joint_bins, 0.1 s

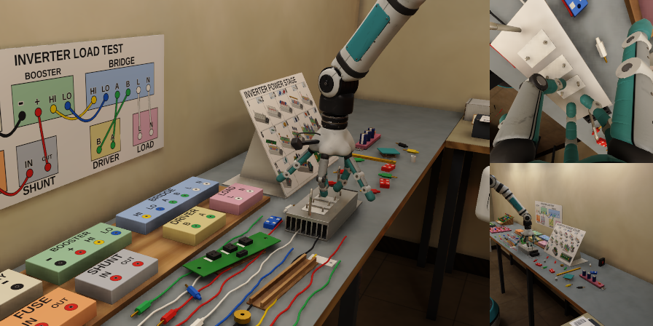R joints 7 47 95 -2 37 66, 624 -72 75, 1 -2 -100, 32 -95 2, 34, tips 0 -27 147, 110 -35 132, 14 19 147, -14 19 146, -111 -36 131. Torso joints 745. Base. Camera -124 954 523, 68 -67 -30, -69 -72 5

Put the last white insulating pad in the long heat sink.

129 122 138 128 125 127 55 128 129 128 128 128 128 128 128 128 128 128 128 128 128 128 128 128 128 128
